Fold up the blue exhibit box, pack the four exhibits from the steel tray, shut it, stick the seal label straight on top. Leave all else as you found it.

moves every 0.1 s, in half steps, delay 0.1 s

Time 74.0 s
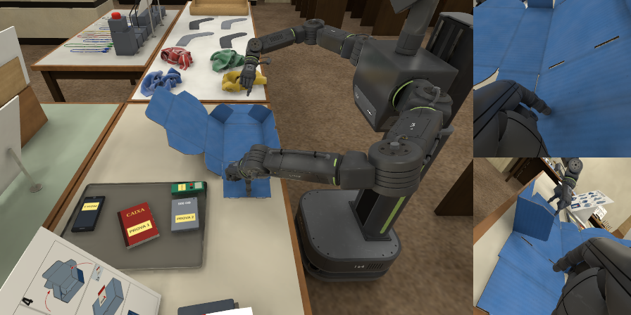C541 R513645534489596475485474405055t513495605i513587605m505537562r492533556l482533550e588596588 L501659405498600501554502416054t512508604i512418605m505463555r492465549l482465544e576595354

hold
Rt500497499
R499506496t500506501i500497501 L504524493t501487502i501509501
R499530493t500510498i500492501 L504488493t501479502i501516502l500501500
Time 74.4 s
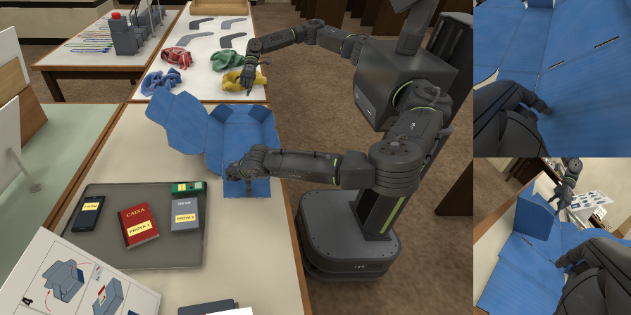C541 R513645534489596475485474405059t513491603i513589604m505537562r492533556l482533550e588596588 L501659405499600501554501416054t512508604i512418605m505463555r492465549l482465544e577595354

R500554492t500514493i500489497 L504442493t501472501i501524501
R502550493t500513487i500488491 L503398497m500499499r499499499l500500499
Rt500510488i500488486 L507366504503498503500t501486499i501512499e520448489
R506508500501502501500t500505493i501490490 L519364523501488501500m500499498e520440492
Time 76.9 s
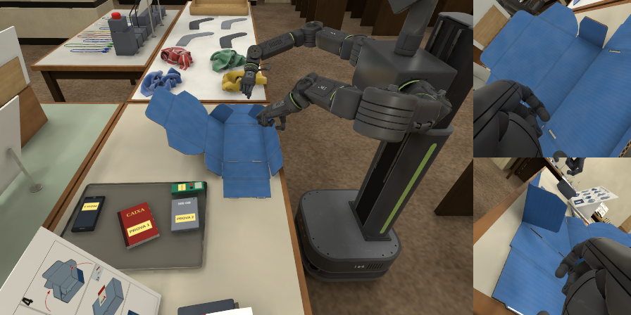C541 R513653534489596476484474405026t513513591i513566592m505537562r492533555l482533550e588599588 L530634451489599500598511485022t513485590i514436592m505463563r491466556l482467550e563566379

L524582546503472506500e457474638
L498588518e471498594
L489568503e482508553
L490540498
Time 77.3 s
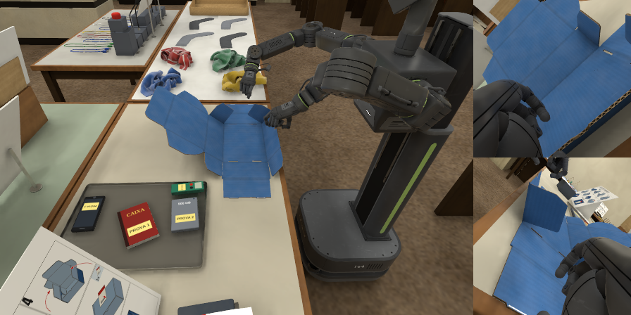C541 R513653534489596476484474405026t513513591i513566592m505537562r492533555l482533550e588599588 L533646459485599500599515501022t513485590i514436592m505463563r491466556l482467550e557564397

hold
hold
hold
hold
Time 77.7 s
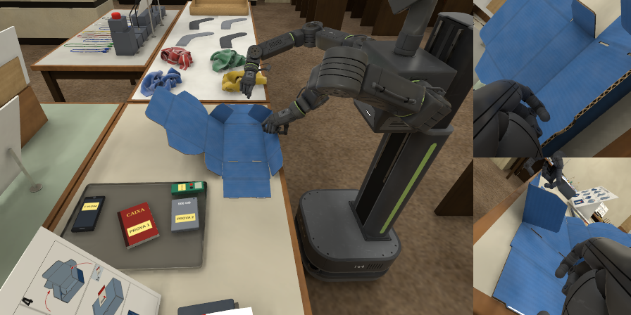C541 R513653534489596476484474405026t513513591i513566592m505537562r492533555l482533550e588599588 L532649459486599500599514501022t513485590i514436592m505463563r491466556l482467550e556565398

hold
hold
R504498499
R506496500
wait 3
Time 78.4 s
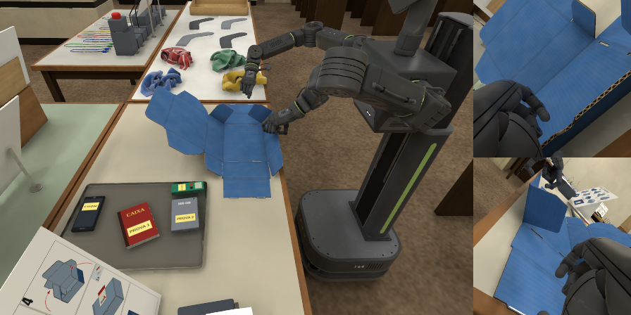C541 R514653534489596476484474405026t513513591i513566592m505537562r492533555l482533550e588599588 L532649459486599500599514501022t513485590i514436592m505463563r491466556l482467550e556565398

Li500501500
Lt501496500i500505500
hold
Li501505500
Lt501497500i501505500
Li500505500
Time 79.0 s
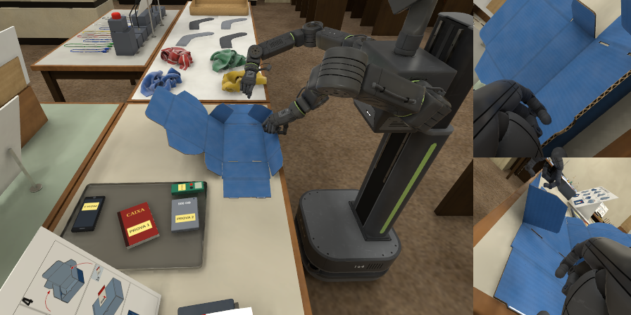C541 R514653534489596476484474405026t513513591i513566592m505537562r492533555l482533550e588599588 L532649459486599500599514501016t514481590i514441592m505463563r491466556l482467550e556565398

Lt500498500i500505500
Lt500497500i500505500
Lt500497500i501505500
Lt500496500i501505500
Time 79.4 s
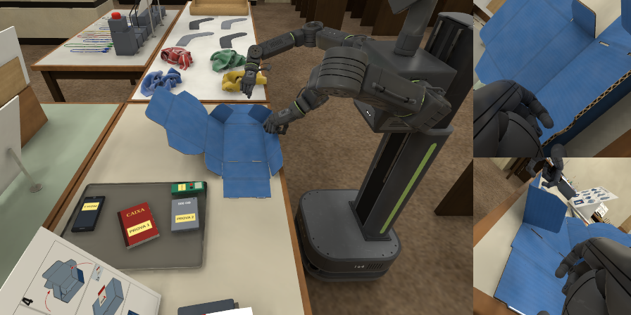C541 R514653534489596476484474405026t513513591i513566592m505537562r492533555l482533550e588599588 L532649459486599500599514501010t514478590i515447592m505463562r491466556l482467550e556565398

Lt500496500i501505500
Lt500496500i500505500
Lt500497500i500505500
Lt500497500i500505500
